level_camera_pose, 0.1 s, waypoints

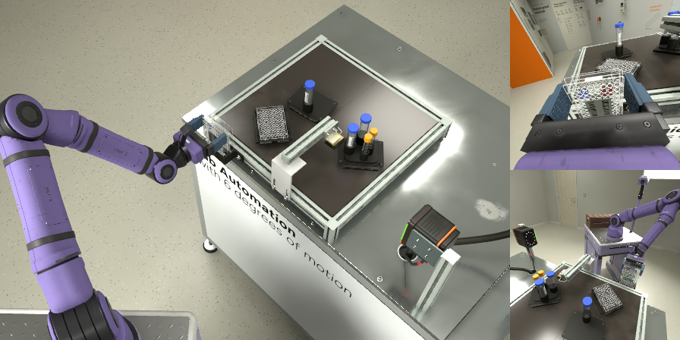R -143 1312 1060, 72 0 69, 69 -1 -72, 85. Camera 1475, -1 82 57, 100 1 0
R464828515572500569569499428085

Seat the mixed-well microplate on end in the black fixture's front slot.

R464831515572500569569499428075
